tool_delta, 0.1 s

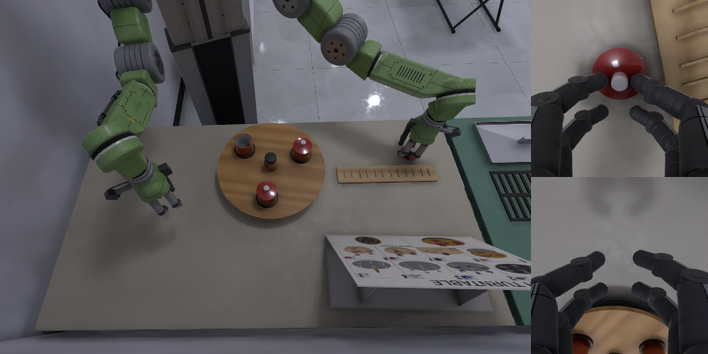R -277 627 242, 0 100 0, -51 0 86, 26, tips 18 -21 147, 18 21 147, -18 21 147, -18 -21 147. L 450 746 455, 0 100 1, -33 0 -94, 21, tips 19 18 147, 18 -19 147, -18 -19 147, -18 19 147. Base. Camera 774, -3 90 43, 100 3 0

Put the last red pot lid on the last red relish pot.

R500500500500500500501t500501500i500500500m500499500r500500500 L500500501500500500491t500494498i500509497m500510497r500491497 B500500500
